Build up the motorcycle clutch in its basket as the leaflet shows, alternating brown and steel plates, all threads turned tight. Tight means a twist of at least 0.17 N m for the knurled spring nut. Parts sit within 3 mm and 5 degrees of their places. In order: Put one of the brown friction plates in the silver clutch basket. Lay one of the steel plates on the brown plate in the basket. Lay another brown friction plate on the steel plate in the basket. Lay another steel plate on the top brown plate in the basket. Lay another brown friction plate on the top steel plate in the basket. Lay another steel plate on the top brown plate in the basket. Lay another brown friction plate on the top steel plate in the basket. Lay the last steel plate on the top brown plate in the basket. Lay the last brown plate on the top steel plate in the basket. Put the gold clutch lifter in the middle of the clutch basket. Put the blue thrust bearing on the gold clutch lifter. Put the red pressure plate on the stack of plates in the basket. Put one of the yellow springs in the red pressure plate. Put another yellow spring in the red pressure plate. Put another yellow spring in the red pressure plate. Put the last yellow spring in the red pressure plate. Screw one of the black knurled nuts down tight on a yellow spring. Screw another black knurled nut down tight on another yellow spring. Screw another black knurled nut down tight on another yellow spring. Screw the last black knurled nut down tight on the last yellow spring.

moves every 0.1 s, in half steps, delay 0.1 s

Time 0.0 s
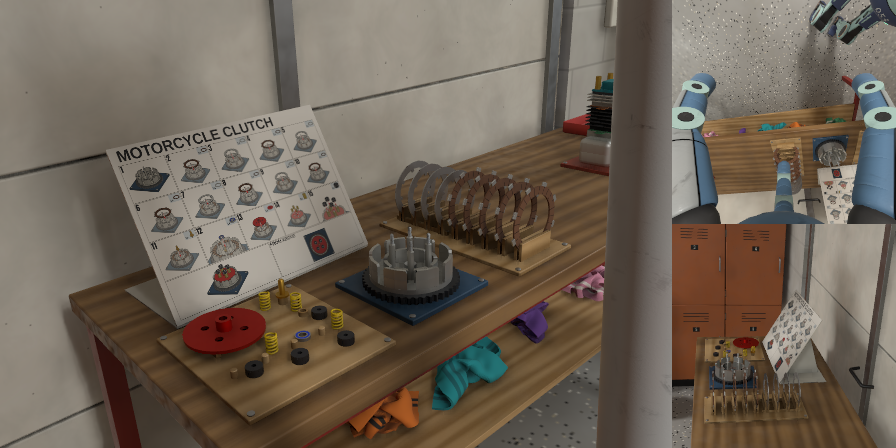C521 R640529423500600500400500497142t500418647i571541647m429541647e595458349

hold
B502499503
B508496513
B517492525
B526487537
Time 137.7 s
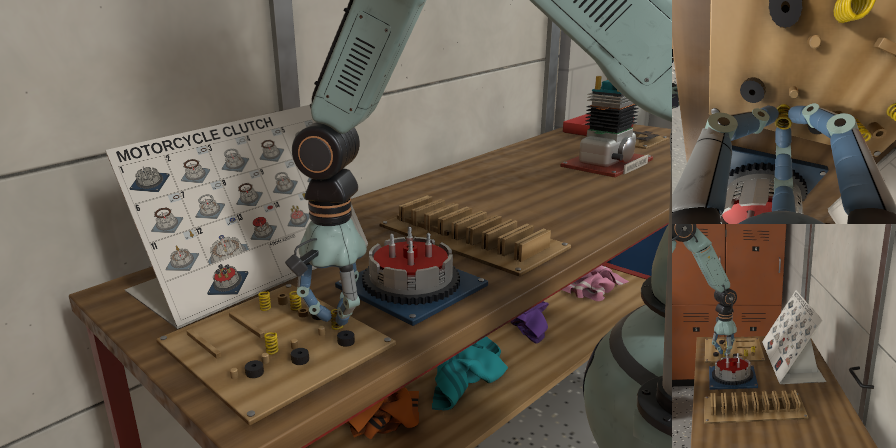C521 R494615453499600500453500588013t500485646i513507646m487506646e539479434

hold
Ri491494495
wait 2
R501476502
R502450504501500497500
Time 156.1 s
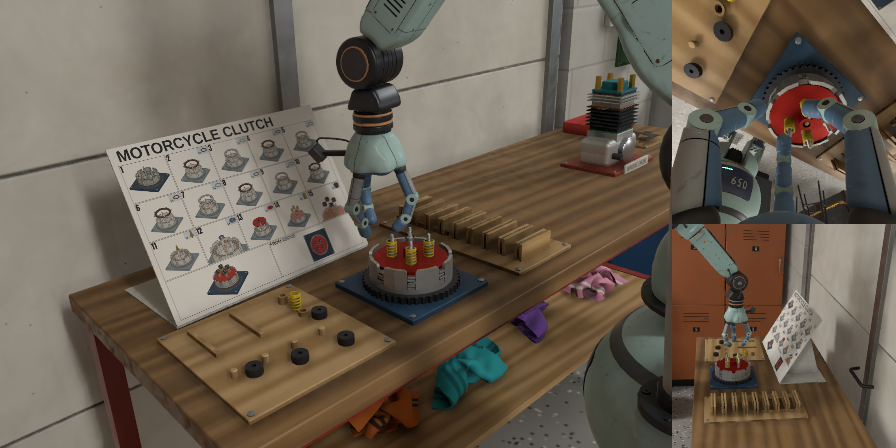C521 R512591479501600500568499573043t500470646i526515646m474515646e559467438

R389522465501520502500
R402532470499518503500
R422550477499516503500
R443560483501512502500
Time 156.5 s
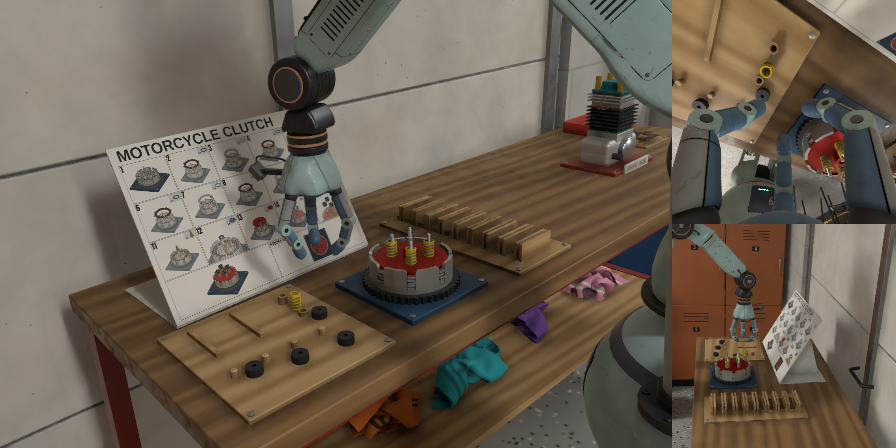C521 R485597471501600500579499561044t500470646i526515647m474515647e545476438

R460556489501508502500
R472546490499506503500
R485526496
hold
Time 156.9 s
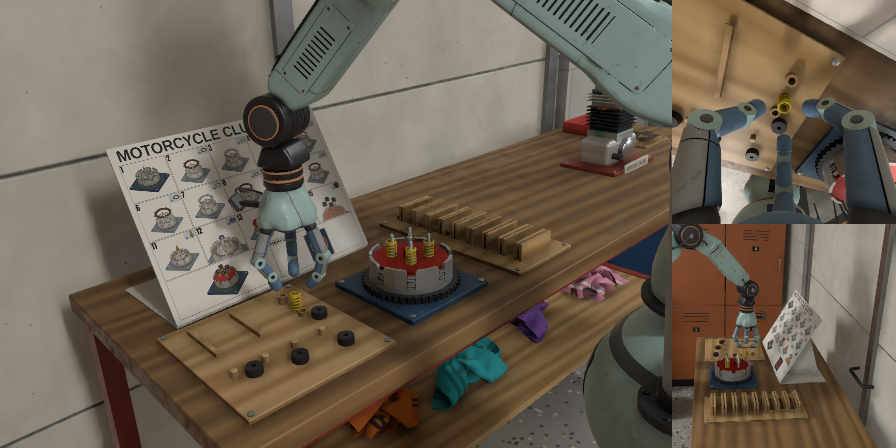C521 R477608468501600500583500556044t500470646i526515647m474515647e536486439

hold
hold
hold
R501516502t500505500i494496500m505497500
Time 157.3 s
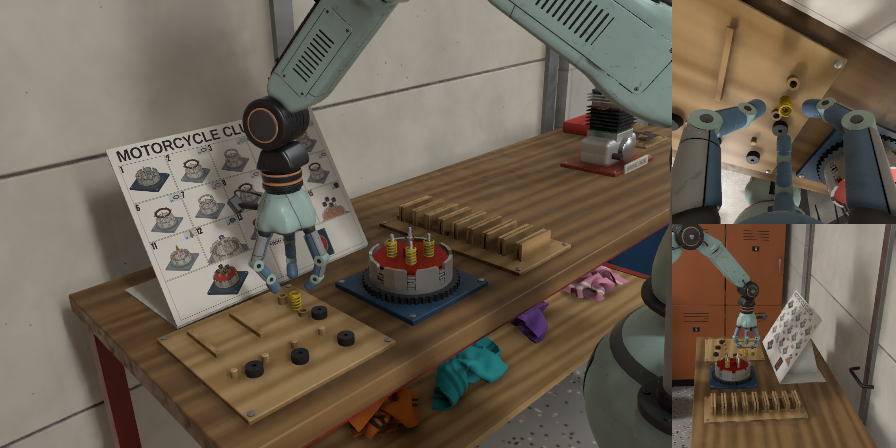C521 R477608468500600500583500556044t500470646i526515647m474515647e535487439

R503530501502500499500t500511500i489493500m511494500
R503532501t500511500i489493500m511494500
R503524501t500512500i489494499m511494499
R501516502t500505500i494497499m505497499
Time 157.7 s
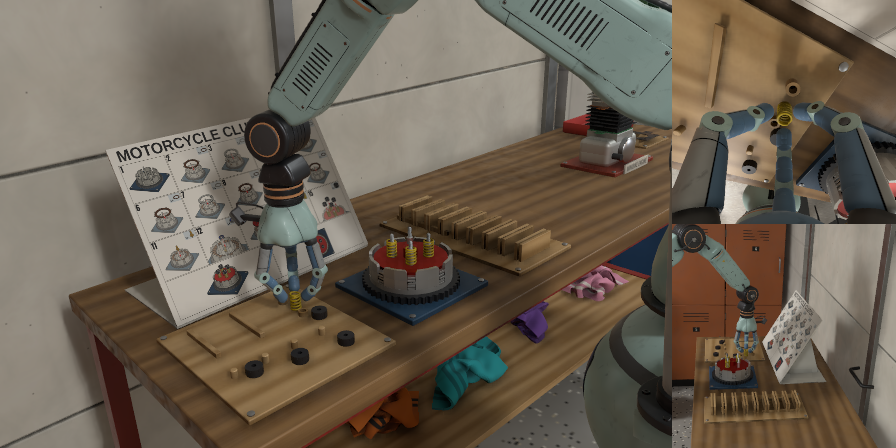C521 R477614468501600500583499556022t500480646i516509647m483510647e533489440

Rt500505500i495497500m505497500
R500502500t500502499i497498499m503498499
Rt500505497i493496496m507496496
Rt500508495i489494493m511494493
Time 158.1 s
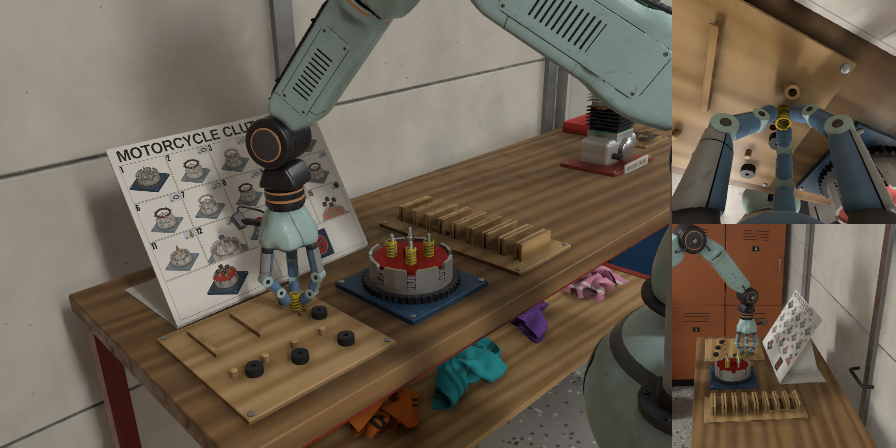C521 R477615469500600500583499556015t500484647i513507648m486508647e533490441

Rt500509496m511493494
hold
Rm509493495
hold
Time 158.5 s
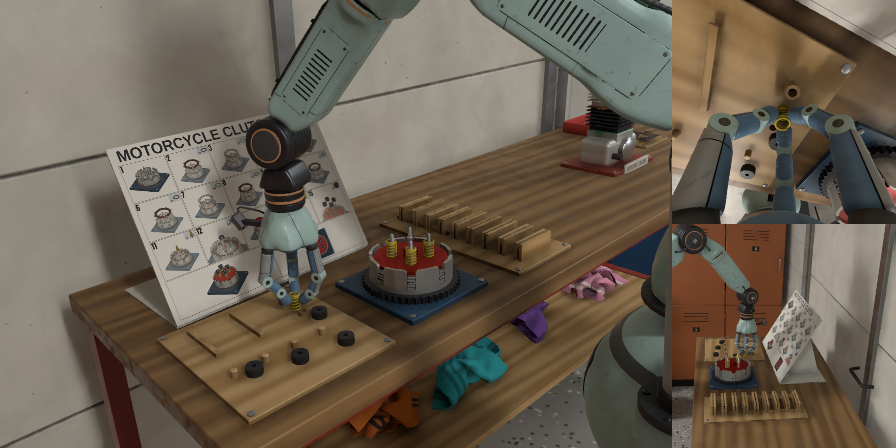C521 R477615469500600500583499556013t500484646i512507646m487508646e533490441

Rt500508496
R500496500
R502476499
R505452502
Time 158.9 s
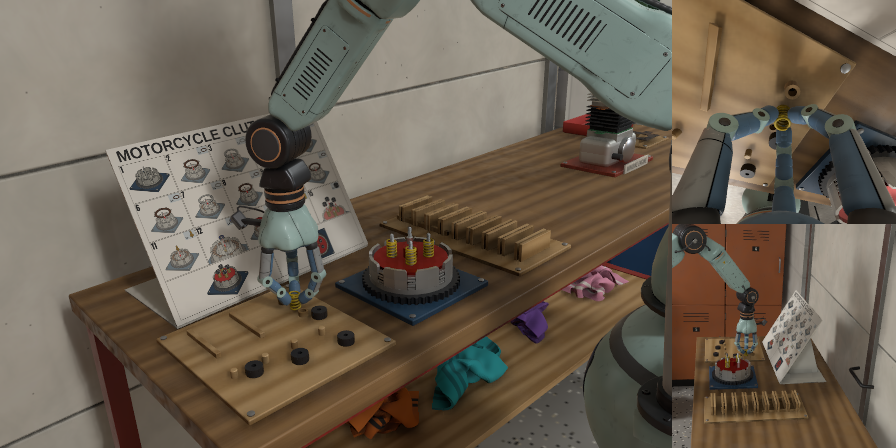C521 R478614468500600500583499556013t500484646i512507646m487507646e533490441

R517426508500504500500
R531410517498506501500
R550410526498508501500
R564422533500508500500
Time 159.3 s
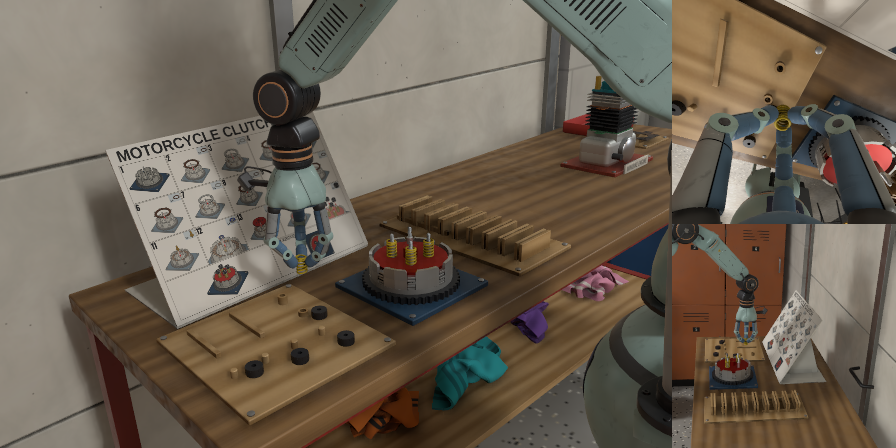C521 R482597471500600500585500553013t500484646i512507646m487507646e540481439

R582446543499508498500
R596472550499508498500
R604488555499508498500
R606494554501508497500
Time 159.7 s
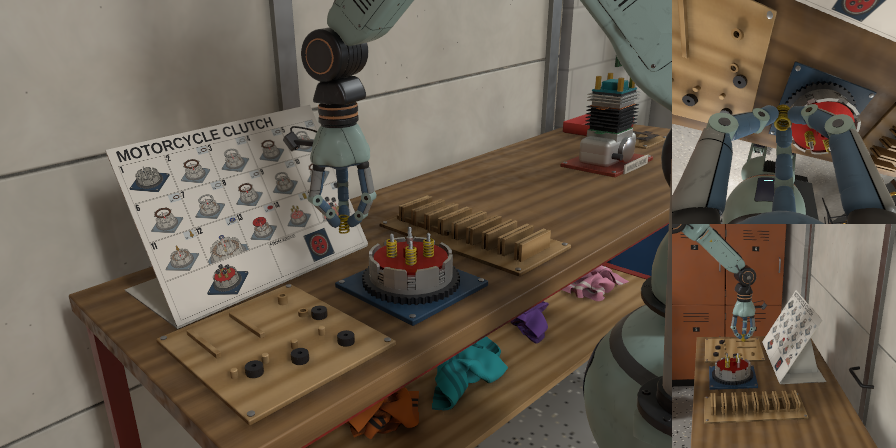C521 R501587481499600500588501548013t500484646i512507646m487507646e554471439

R603498552501508497500
R592500547500506500500i491494495m510493494
R563510534500504500500
R537520519
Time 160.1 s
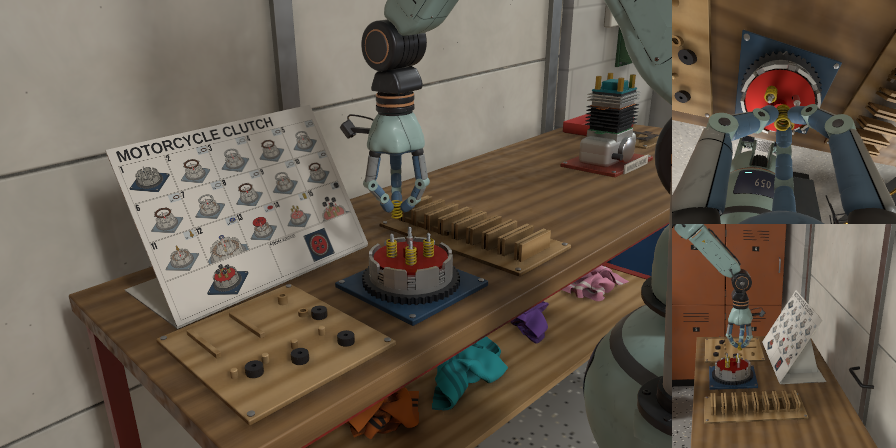C521 R522587492499600500590501543013t500484646i512507646m487507646e565466442

R514516507501502497500
hold
hold
R500512500
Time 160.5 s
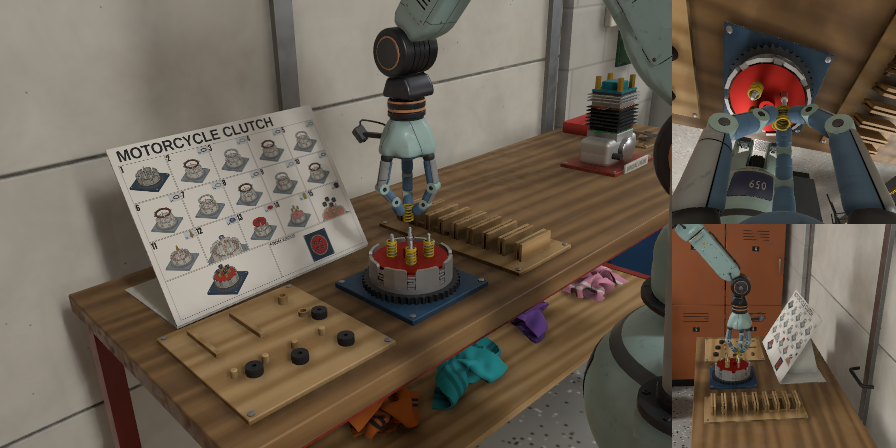C521 R525589494500600500591500542013t500484646i512506646m487507646e566467444

R501524502
R501526502
R500524500
R500524500
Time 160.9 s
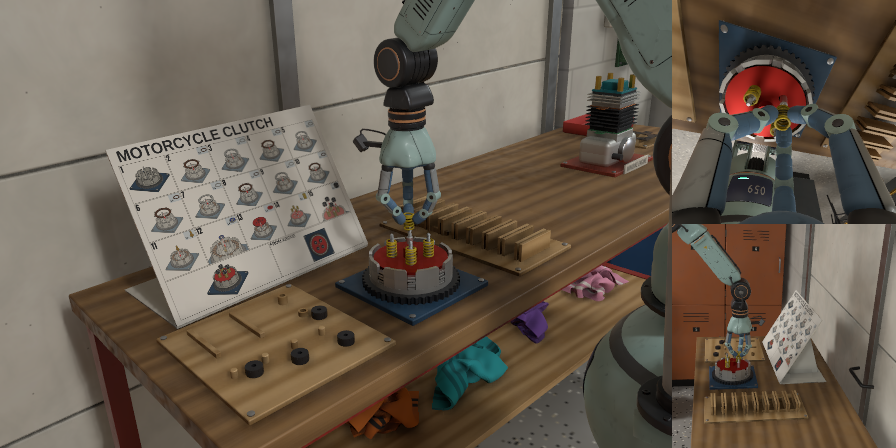C521 R526594494500600500591500542013t500484646i512506646m487507646e564469446

R500528500
R500530500
R500530500
R500518500
